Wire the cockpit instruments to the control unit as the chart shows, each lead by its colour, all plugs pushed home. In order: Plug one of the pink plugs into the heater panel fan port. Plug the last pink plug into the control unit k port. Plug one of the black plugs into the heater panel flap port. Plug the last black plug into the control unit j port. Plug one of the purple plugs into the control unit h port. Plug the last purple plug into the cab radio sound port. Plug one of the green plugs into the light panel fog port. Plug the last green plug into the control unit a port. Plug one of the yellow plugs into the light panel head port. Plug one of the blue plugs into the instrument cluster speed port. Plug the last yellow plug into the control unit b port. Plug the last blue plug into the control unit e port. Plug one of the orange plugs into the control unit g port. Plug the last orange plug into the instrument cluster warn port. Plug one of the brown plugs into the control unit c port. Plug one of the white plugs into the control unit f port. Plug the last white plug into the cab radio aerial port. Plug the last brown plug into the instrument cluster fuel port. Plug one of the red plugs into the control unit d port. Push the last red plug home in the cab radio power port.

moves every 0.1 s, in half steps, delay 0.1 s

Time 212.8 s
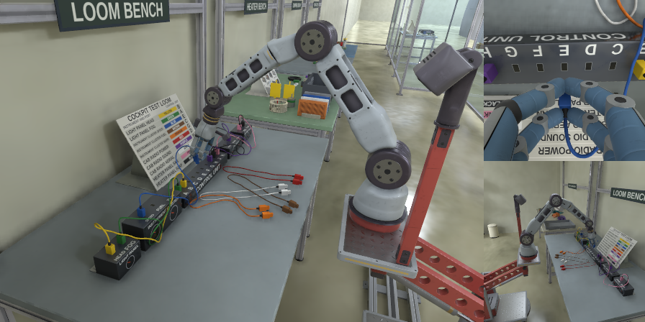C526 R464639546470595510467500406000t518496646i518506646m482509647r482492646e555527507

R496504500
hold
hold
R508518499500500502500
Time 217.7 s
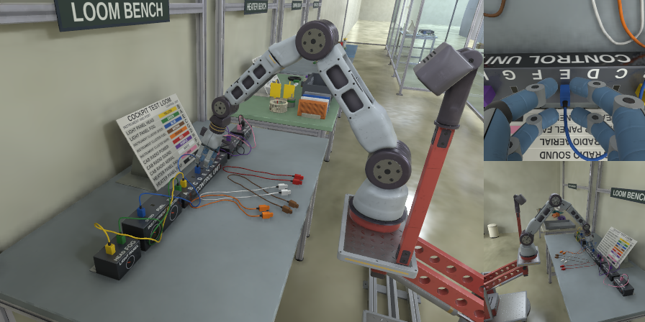C526 R473643543473596510469502405012t518486647i518514647m482515647r482486646e558523505

R554448472497488460500t500492500i500509500m500508500r500492500
R554462468497488460500t500490500i500511500m500510500r500490500
R554474466495488460500t500490500i500511500m500511500r500489500
R555482464495488460500
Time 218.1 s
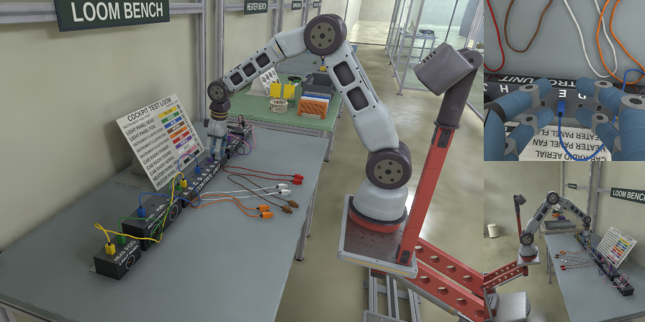C526 R483634537496600507477506403027t518478647i518521647m482521647r482479647e560521502

R553490461497488460500
R551500457497488460500
R549506457497490460500
R547512455495490460500
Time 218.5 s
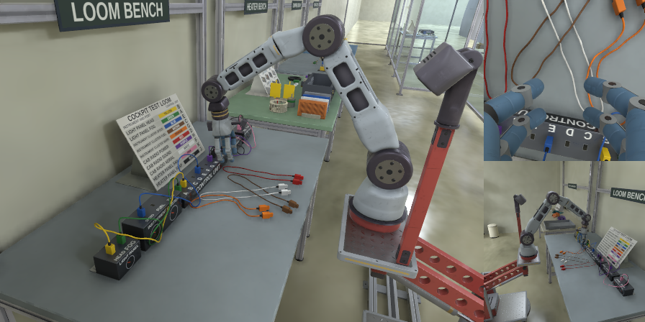C526 R495631530522597505487508401041t518471647i518529647m482529647r482471647e558522500

R545516455495488460500
R543524453497488460500
R541526451497488460500
R541532451497490462500
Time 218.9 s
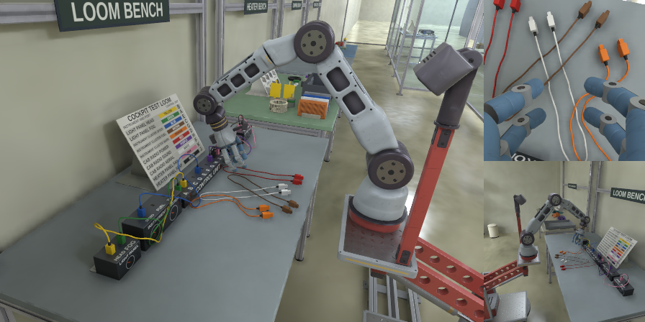C526 R505634520548587505498507400041t518471647i518529647m482529647r482471647e551527497

R542534449495490462500
R544540449497488462500
R542544449497488462500
R537546454496492468500
